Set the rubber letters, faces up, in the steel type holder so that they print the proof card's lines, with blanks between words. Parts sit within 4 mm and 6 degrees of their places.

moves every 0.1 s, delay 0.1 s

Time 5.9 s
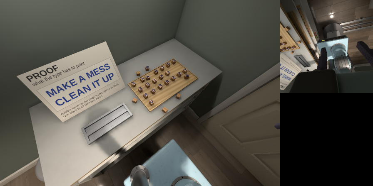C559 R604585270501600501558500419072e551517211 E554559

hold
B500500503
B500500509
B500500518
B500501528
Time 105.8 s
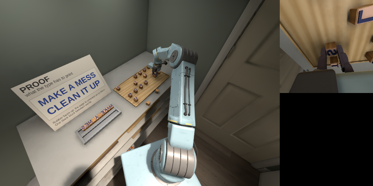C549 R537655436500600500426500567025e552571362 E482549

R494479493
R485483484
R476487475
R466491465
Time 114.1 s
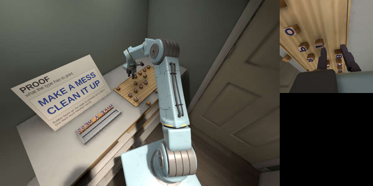C549 R492648423500600500425500567034e529566360 E482549

R528503544
R524503537
R516502526
R510501516
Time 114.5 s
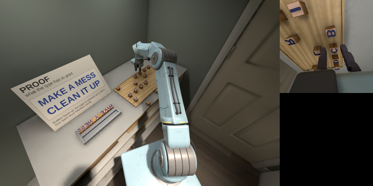C549 R504649441500600500425500567034e531579367 E482549

R504500507
hold
hold
hold
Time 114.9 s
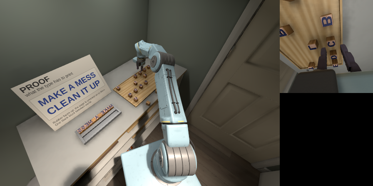C549 R506649444500600500425500567034e530581368 E482549

R500500500
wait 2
R501506500
R501512500
R501517500
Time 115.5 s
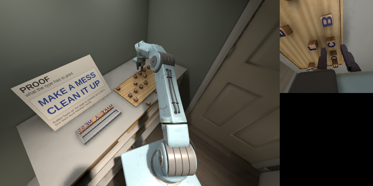C549 R506651444500600500425500567034e531582369 E482549

R500516500
R499512501
R499507501
R499504501
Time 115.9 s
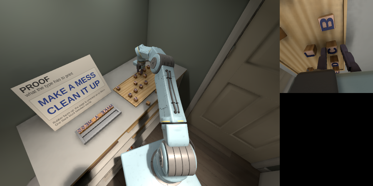C549 R506657444500600500425500567034e531584369 E482549

hold
hold
R500500500500499501466
hold
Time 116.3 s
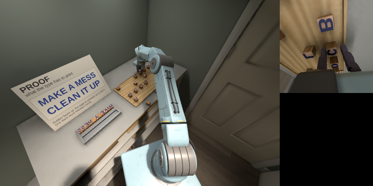C549 R506657444500600500425500566034e531585370 E482549

R500500500500500500500
hold
hold
hold
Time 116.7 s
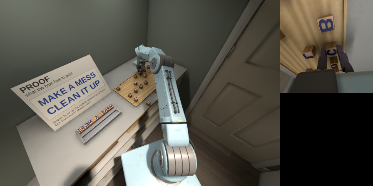C549 R506657444500600500425500566025e531585370 E482549

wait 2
R500491500
R500482499
R499478496
R496480491
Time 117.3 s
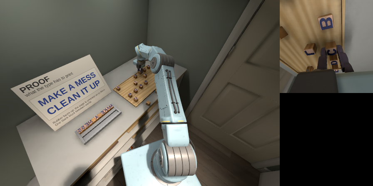C549 R506652444500600500425500566025e531582368 E482549

R491483479
R486487466
R482491455
R479495448
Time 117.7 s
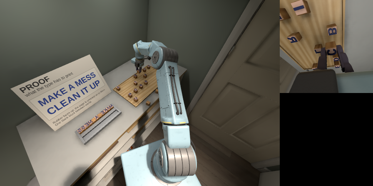C549 R502646435500600500425500566025e532571363 E482549

R478497444
R477498443
R476499442
R475499441e493474474
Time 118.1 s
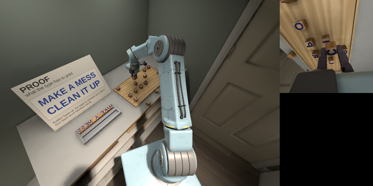C549 R491645408500600500425500566025e529551348 E482549

R477499443
R477500442
R477500442
R477501442
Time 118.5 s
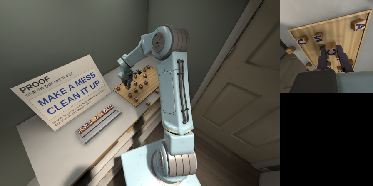C549 R481645382500600501425500566025e525541337 E482549

R476502442
R477503443
R480503450
R483502458
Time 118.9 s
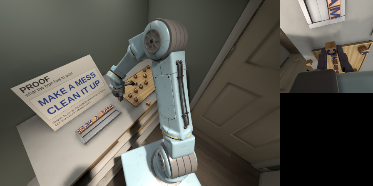C549 R471646357500600500425500566025e517536326 E482549

R488502470499501500500
R492501480
R496500491
hold
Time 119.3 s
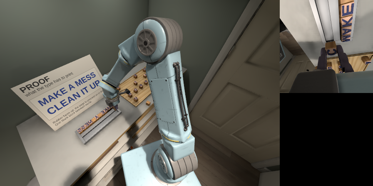C549 R466647345500600500426500567025e514535322 E482549

hold
hold
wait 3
R501505501
R501510501
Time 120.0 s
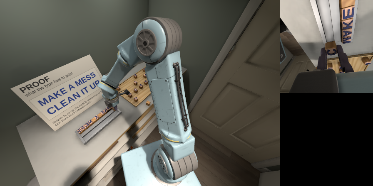C549 R466647345500600500425500567025e514535323 E482549

R500513501
R500514500
R500513500
R500512500501499500500
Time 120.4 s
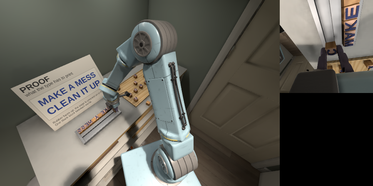C549 R466653345500600499426500567025e511538326 E482549

R502510501
R503508502500500500500
R502505502
R501504501
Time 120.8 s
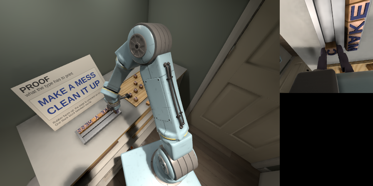C549 R466657346500600500425500566025e510539328 E482549

hold
hold
hold
R501500501500500500510
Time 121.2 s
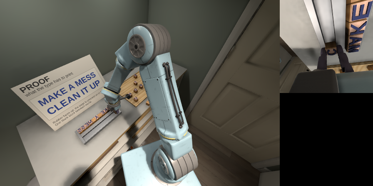C549 R466657346500600500425500566025e509539328 E482549

R501500501500500500509
hold
hold
R500499500
R501496500
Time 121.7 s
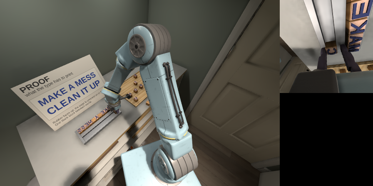C549 R467657346500600500425500566034e510539328 E482549

R501491499
R500486499
R501484502
R503486505
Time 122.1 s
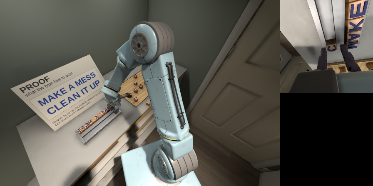C549 R467653346499600500425500566034e513537326 E482549

R507490513
R513493525
R521495537
R526497545
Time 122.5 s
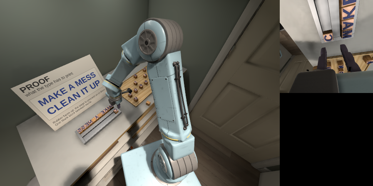C549 R470649352500600500425500566034e517536326 E482549

R528499550
R530500553
R530501553
R529501551
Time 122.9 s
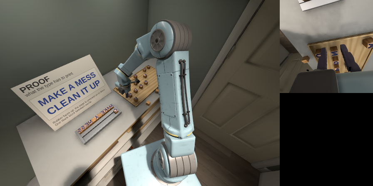C549 R482648373500600500425500566034e526540335 E482549

R529501551
R529500551501499500500
R530500553
R529501552
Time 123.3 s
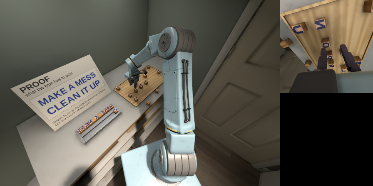C549 R497648399500600500424500566034e536550347 E482549

R529502551
R529503552
R527503548
R524503541
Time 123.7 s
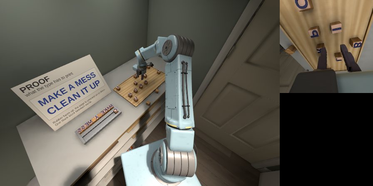C549 R508648419500600500424500565034e540559355 E482549

R519501532
R512501521
R505500511
R502500505
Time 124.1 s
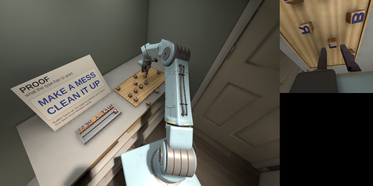C549 R517649433500600500424500566034e542568362 E482549

hold
hold
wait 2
R499506499
R499512499500502500500
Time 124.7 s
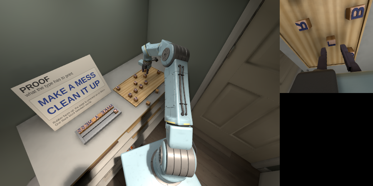C549 R517649434500600501424500566034e542570362 E482549

R499516499
R500516499
R499512500
R499507502
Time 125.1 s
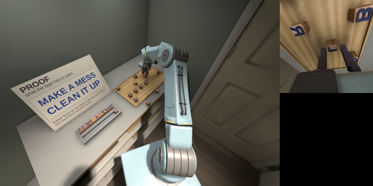C549 R517656434500600500426500567034e542572364 E482549

R499504501
hold
R500500500
R500499500500500500466
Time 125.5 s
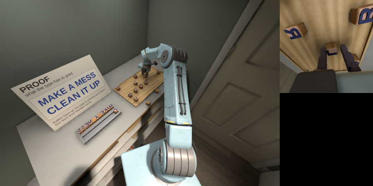C549 R517657434500600500426500567034e541573364 E482549

R500500500
hold
hold
hold
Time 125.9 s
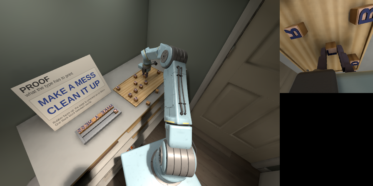C549 R516657434500600500426500567025e541573364 E482549

hold
hold
hold
R500491500
R500483500
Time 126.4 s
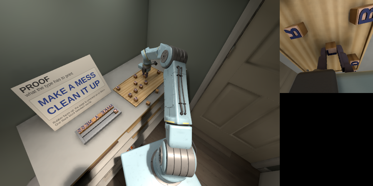C549 R517657434500600500426500567025e541573364 E482549

R498478497
R495479492
R488483480
R481487468
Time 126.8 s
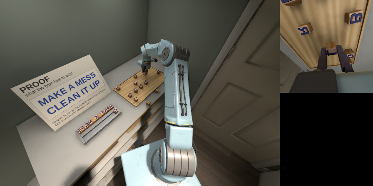C549 R514647430500600500426499567025e541565360 E482549

R474491456
R470495449499500500500
R469498446
R469499445
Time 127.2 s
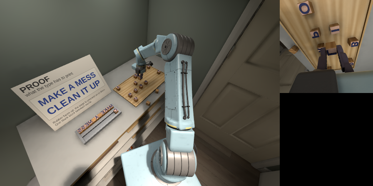C549 R501645408500600500426500567025e537552349 E482549

R468499446
R467499445
R469499446
R469500445
